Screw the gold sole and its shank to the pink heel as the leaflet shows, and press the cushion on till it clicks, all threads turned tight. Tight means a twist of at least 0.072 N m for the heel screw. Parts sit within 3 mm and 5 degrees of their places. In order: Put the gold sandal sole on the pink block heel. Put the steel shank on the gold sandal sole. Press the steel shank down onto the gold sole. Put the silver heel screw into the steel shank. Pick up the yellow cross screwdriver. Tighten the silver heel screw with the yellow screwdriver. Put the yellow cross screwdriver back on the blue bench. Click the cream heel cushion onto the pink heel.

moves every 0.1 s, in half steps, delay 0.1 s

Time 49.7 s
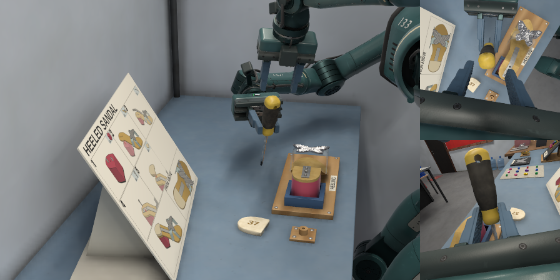C522 R531628577519515403402496481027e579631677 L534603570490594532599509504053e594539502

R502498496496498502500
hold
hold
L500504500
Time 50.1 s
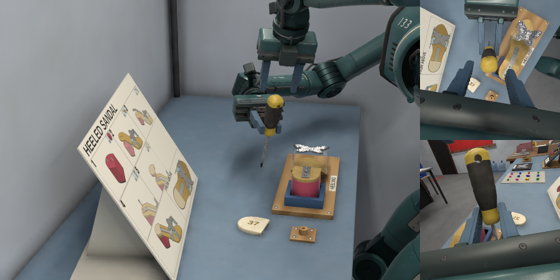C522 R531628576519513403402495480027e579632676 L534603570490594532599509504053e594539502

L498510500
L496522502502500500500
L496532504
L495544509502500502500
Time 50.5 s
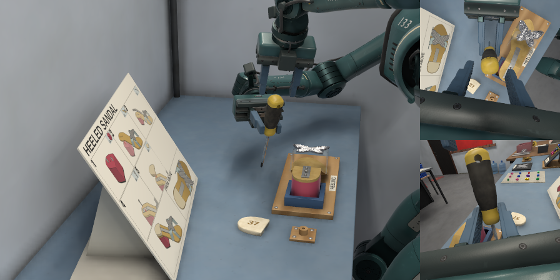C522 R531628576519513403402495480027e579632676 L534607570490594533599509504053e593540501

L493550513
R500500500 L493552515
L494548517
L495540514
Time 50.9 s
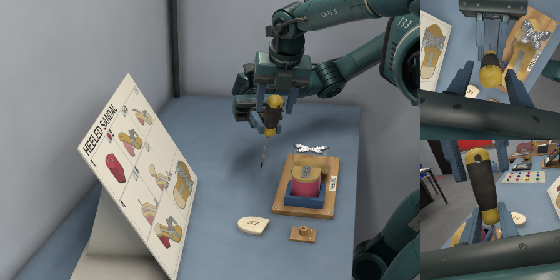C522 R531628576519513403402495480027e579631676 L532618573489594534599510504053e587540504

L497532512
L499520508
L498510504
hold
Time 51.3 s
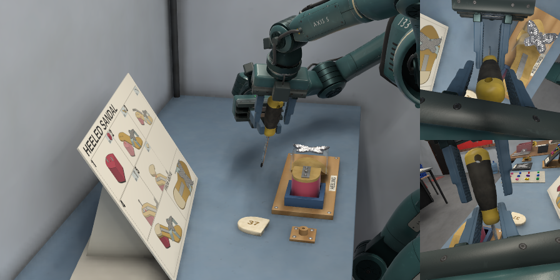C522 R531628576519513403402495480027e579632676 L532623575489594534599510504053e583540506

hold
L500500500500500500460
L500500500500500500460
L500500500500500500460
